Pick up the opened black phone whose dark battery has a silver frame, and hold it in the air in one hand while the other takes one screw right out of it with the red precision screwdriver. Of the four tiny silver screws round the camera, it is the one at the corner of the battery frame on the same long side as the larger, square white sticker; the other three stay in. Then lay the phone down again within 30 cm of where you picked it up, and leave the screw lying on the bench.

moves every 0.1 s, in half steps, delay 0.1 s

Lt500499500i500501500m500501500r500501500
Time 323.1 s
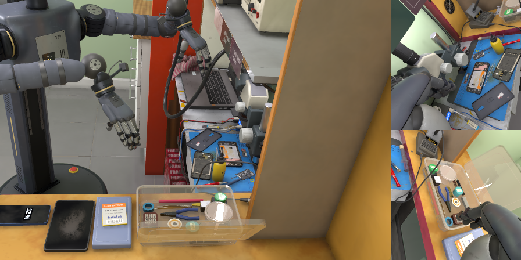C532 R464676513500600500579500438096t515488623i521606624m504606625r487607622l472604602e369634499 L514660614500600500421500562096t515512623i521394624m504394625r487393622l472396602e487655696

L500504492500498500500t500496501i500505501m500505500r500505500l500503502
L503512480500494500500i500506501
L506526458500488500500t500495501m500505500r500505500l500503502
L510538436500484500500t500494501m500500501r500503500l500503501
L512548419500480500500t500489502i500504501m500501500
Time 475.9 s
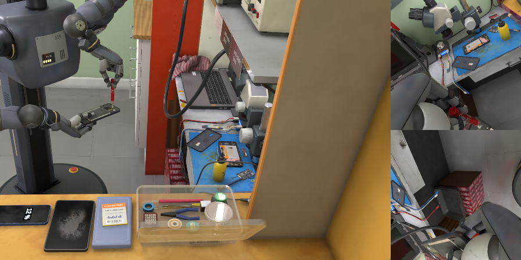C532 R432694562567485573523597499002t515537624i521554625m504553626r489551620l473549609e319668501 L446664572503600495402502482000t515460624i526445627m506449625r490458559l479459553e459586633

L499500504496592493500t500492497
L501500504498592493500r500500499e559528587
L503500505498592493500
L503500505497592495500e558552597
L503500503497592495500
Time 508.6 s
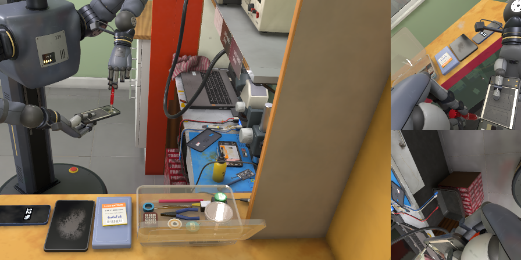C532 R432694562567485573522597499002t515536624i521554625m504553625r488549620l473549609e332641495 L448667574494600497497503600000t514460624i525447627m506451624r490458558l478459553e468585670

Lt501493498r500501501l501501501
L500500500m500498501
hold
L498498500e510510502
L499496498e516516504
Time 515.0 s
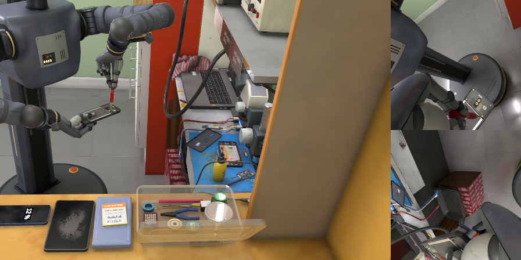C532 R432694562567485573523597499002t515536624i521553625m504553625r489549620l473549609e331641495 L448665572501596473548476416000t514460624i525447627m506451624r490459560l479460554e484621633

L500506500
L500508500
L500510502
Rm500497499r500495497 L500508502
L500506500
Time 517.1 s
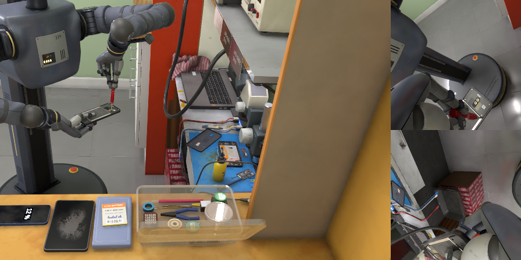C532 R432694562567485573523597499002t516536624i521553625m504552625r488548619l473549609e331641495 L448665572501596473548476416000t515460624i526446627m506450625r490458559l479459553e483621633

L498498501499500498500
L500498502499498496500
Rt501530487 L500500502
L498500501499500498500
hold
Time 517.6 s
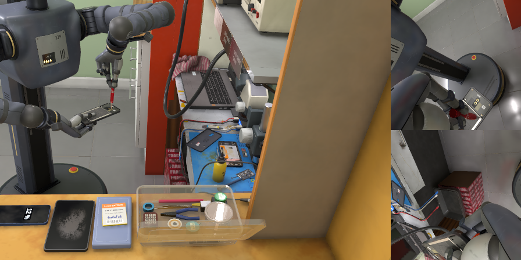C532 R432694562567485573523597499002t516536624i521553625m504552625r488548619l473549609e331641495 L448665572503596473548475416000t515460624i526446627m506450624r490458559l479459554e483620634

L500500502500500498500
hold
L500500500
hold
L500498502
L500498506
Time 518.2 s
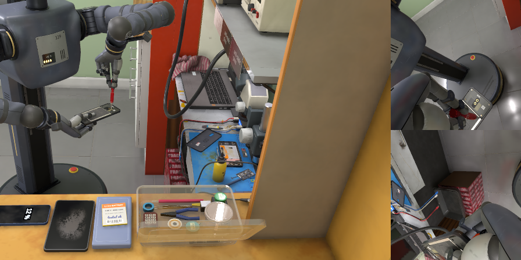C532 R432694562567485573523597499001t515536624i521553625m504553626r488549619l473549609e331641495 L448665572504596473548474416000t515460624i526446627m506450624r490458559l479459554e483620634

L502500507
L500500506
L499500504
L500500502
hold
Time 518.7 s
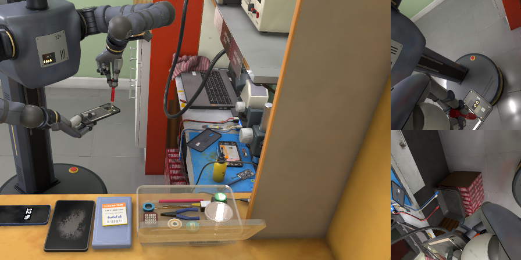C532 R432694562567485573523597499001t515536624i521553625m504553626r488549619l473549609e331641495 L448665573504596473548474416000t515460624i526446627m506450624r490458559l479459554e484620635

hold
hold
hold
L498502500
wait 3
L500500502
hold
L500502500
L500504500
L500504500
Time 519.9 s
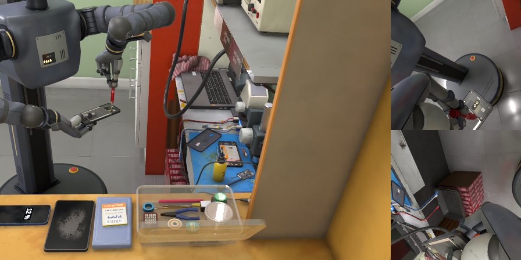C532 R432694562567485573523597499002t515536624i521553625m504553626r488549619l473549609e331641495 L448665574504596473548474416000t515460624i526446627m506450624r490458559l479459554e484620635

L500504500
L500506502
L500508502
L500508500
L500506500i497506498m500500501r500501501
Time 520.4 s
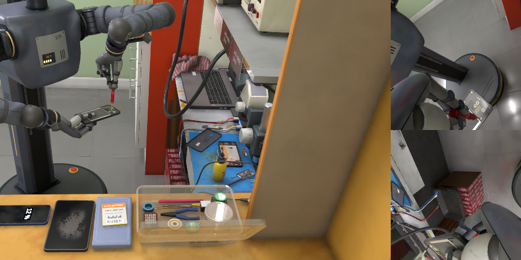C532 R432695562567485573522597499002t515536625i521554625m504553626r488549619l473549609e332641495 L448667574504596473548474416000t515460624i526446627m506450624r490458559l479459554e484621635

Rt501530486r501497499 Lt501492498
Lt502492497r500500499
Lt502491497l500500499
Lt502492497i497507497
L498504500500498500500
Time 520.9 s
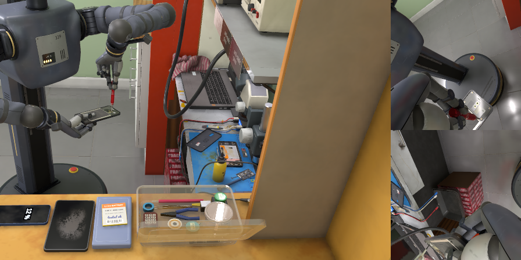C532 R432695562567486573522598499002t515537624i521554625m504553626r489549620l473549609e332640495 L448667574504596473548474416000t515459624i526445627m506450624r490458559l479459553e484621635

L499502498501492502500m500501500
L499502498501486502500t501493498i497508497m500501499r500499499
L499502496503476503500e501496504
L499502496503468503500
L499500498503464503500
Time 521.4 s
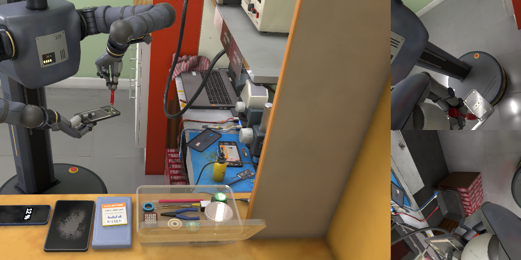C532 R432695562567486573522598499002t515537624i521554625m504553626r489549620l473549609e332640495 L448667573505597475557477421000t514459624i525445626m506450624r490457558l478459553e484621635

L500502498503464505500
L501502496503464505500e505500514
L501502496503464503500
L499502498503464503500
L499500498503464503500
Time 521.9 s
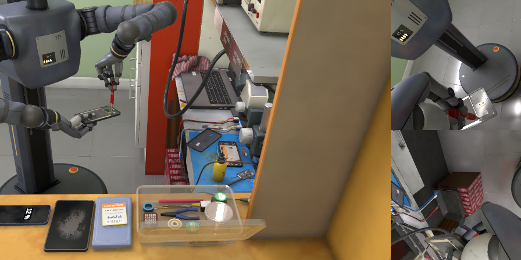C532 R432695562567486573522598499002t515537624i521554625m504553626r489549620l473549609e332640495 L448667573510598481580481443000t514459624i525445626m506450624r490457558l478459553e485621638

L500502498503470503500e503496513
L500502500501478502500
hold
hold
hold
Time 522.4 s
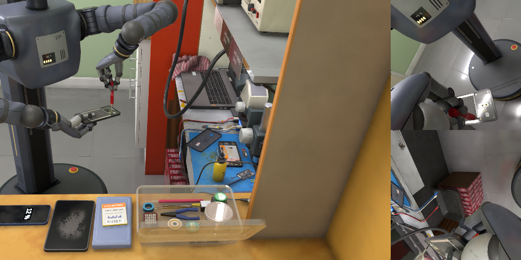C532 R432695562567486573522598499002t515537624i521554625m504553626r489549620l473549609e332640495 L448667573511598486591484462000t514459624i525445626m506450624r490457558l478459553e486620640

L500502498500492502500
L500502498500482502500
L500502500500474502500
L500502502501468502500
L500500500501464504500e504494524
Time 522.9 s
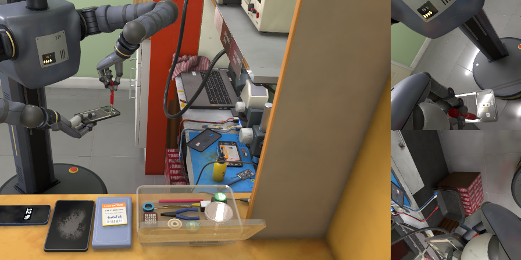C532 R432695562567486573522598499002t515537624i521554625m504553626r489549620l473549609e332640495 L448667572512598487595485472000t514459624i525445626m506450624r490457558l478459553e487621642

L500500500501462504500
L500502500501462504500
L502502500501462504500
L502502500501462502500e502490525
L500502498501462502500
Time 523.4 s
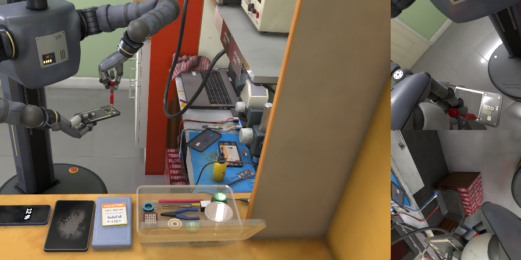C532 R432695562567486573522598499002t515537624i521554625m504553626r489549620l473549609e332640495 L448667573511599493599489505000t514459624i525445626m506450624r490457558l478459553e488620649

L498502500501464504500
L500500500499464504500
L502502500500462502500
L501502502501464502500e498482526
L500502502501470502500
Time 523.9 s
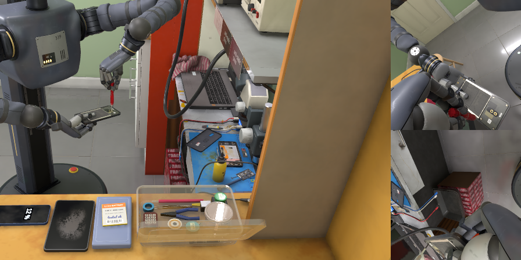C532 R432695562567486573522598499002t515537624i521554625m504553626r489549620l473549609e332640495 L448667572510599497592491538000t514459624i525445626m506450624r490457558l478459553e488617655

L498502500500478502500
L500502500500488500500
hold
hold
hold
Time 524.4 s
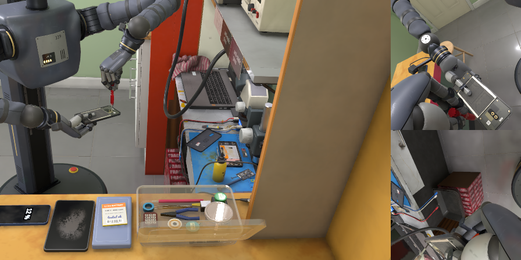C532 R432695562567486573522598499002t515537624i521554625m504553626r489549620l473549609e332640495 L448667573509600500585492553000t514459624i525445626m506450624r490457558l478459553e488615658

L500498500
L500496500
L500494500
L500494502t501496499i498507498m501500501
L498494501r500501501
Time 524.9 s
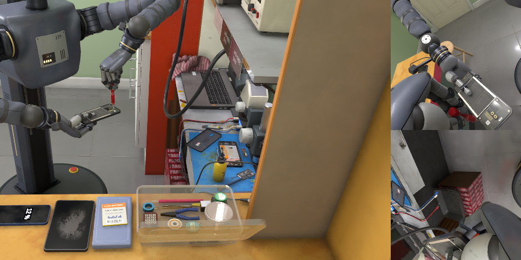C532 R432694562567485573523597499002t515537624i521554625m504553626r489549620l473549609e332641495 L448667573509600500585492553000t514459624i525445627m506450624r490457558l478459553e488615658

L498494501l500500501
L500494502
L500494502500502500500
L500494502500518500500
L500496502502538500500
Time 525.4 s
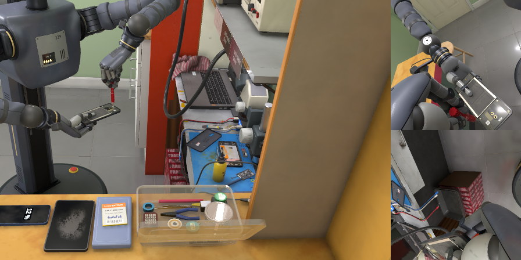C532 R432694562567485573523597499002t515537624i521554625m504553626r489550620l473549609e331641495 L448665573509600500585492552000t515459625i526445627m506451624r490458559l478459553e488614659

L502498500500560498500e500518457
L500498500499578496500
L498498500498586493500e493514438
L498500500498588491500
L498500500498586491500t501493498i497509497m500501500e484506438
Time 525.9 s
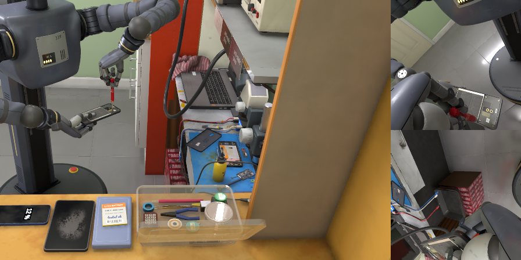C532 R432694562567485573523597499002t515537624i521554625m504553626r489550620l473549609e331641495 L448665573510599495599490505000t515459625i526445627m506451624r490458559l478459553e487619647

L498500500498586493500
L500500500498588493500e482502450
L500500500498584493500t500494498
L498500500498568493500m500499500e483494467
L498500500499550496500e485482484
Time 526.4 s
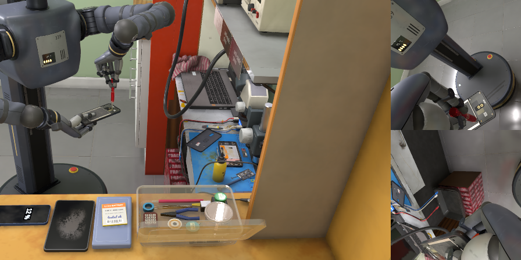C532 R432694562567485573523597499002t515537624i521554625m504553626r489550620l473549609e331641495 L448664573507598483566482427000t515459625i526445627m506451624r490458559l478459553e483620633

L500500502499526498500r499500501
L500502502500508498500t501495498e494482500
hold
hold
hold
